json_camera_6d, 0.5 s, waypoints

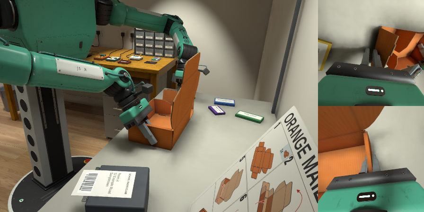R -16 102 746, 54 83 12, -36 36 -86, 9. L 85 -20 1022, -18 98 -2, -31 -7 -95, 11. Base. Camera 1213, 3 -92 -39
{"right": {"position": [-0.016, 0.102, 0.746], "rotation": [0.761, -0.423, -0.492, -0.358, 0.358, -0.862], "gripper": 0.009}, "left": {"position": [0.085, -0.020, 1.022], "rotation": [0.935, 0.165, -0.314, -0.306, -0.074, -0.949], "gripper": 0.011}, "base": [0.000, 0.000, 0.000]}

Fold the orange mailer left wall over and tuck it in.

{"right": {"position": [-0.017, 0.114, 0.748], "rotation": [0.757, -0.432, -0.490, -0.358, 0.354, -0.864], "gripper": 0.008}, "left": {"position": [0.085, -0.046, 0.994], "rotation": [0.934, 0.074, -0.350, -0.344, -0.080, -0.936], "gripper": 0.050}, "base": [0.000, 0.000, 0.000]}
